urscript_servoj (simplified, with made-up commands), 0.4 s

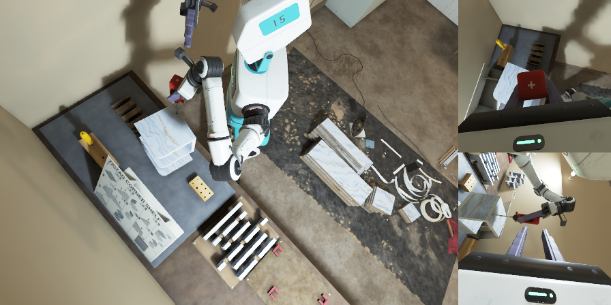R joints 141 65 -119 124 -159 -33 6, 348 -24 532, 4 100 1, 0 -1 100, 40. L joints 137 50 -81 111 -63 100 -134, 377 174 469, 42 -16 -89, -38 -93 -1, 42. Torso joints 390. Base. Camera 312 692 1317, -16 -34 -93, -98 -3 18
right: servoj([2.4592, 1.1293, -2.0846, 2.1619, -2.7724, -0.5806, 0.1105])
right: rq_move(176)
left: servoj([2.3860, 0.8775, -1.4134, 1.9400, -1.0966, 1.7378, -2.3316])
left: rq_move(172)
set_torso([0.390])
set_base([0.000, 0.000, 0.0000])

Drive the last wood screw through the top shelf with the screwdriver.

right: servoj([2.4568, 1.1227, -2.0834, 2.1544, -2.7700, -0.5827, 0.1107])
left: servoj([2.3611, 0.8904, -1.4251, 1.9666, -1.1044, 1.7167, -2.3351])
left: rq_move(192)
set_torso([0.389])
set_base([0.000, 0.000, 0.0003])
